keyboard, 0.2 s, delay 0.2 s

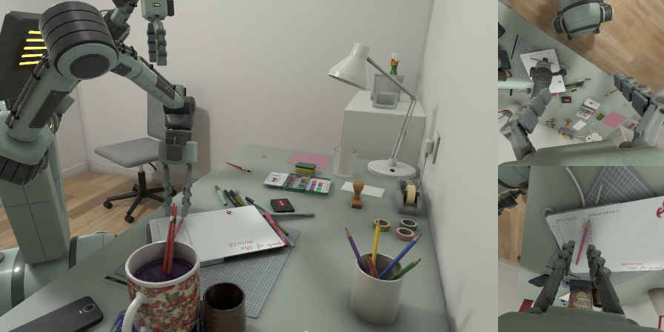R -167 383 735, -2 95 -31, 100 0 -5, 26. L -236 61 921, 0 100 0, -39 0 92, 116. Camera 452, 1 35 94, 100 -2 0

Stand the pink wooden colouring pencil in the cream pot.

R> d2 f17 w2 e1 x4
